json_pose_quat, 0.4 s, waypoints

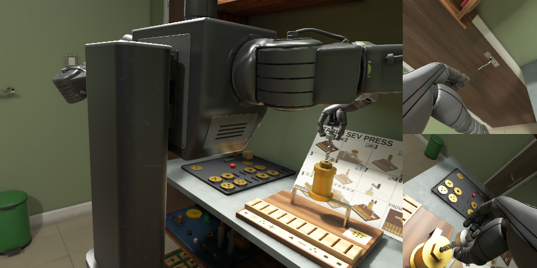R 503 -78 1130, 0 0 -100, 5 100 0, 33, tips 13 16 105, 20 62 106, 5 63 106, -8 33 56, -18 33 50. L 293 609 1241, 31 14 -94, -85 -40 -34, 81, tips 13 10 103, 18 -89 104, 3 -90 105, -11 -90 102, -24 -88 86. Base. Camera -290 -459 1304, 60 76 -24, 79 -61 6
{"right": {"position": [0.503, -0.078, 1.130], "rotation": [0.002, -0.025, -1.000, -0.001], "gripper": 0.033, "thumb": [0.013, 0.016, 0.105], "index": [0.020, 0.062, 0.106], "middle": [0.005, 0.063, 0.106], "ring": [-0.008, 0.033, 0.056], "little": [-0.018, 0.033, 0.050]}, "left": {"position": [0.293, 0.609, 1.241], "rotation": [0.145, -0.831, 0.530, -0.093], "gripper": 0.081, "thumb": [0.013, 0.010, 0.103], "index": [0.018, -0.089, 0.104], "middle": [0.003, -0.090, 0.105], "ring": [-0.011, -0.090, 0.102], "little": [-0.024, -0.088, 0.086]}, "base": [0.000, 0.000, 0.000]}

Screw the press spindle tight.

{"right": {"position": [0.504, -0.079, 1.129], "rotation": [0.002, -0.026, -1.000, 0.000], "little": [-0.017, 0.033, 0.050]}, "left": {"position": [0.294, 0.609, 1.241]}}
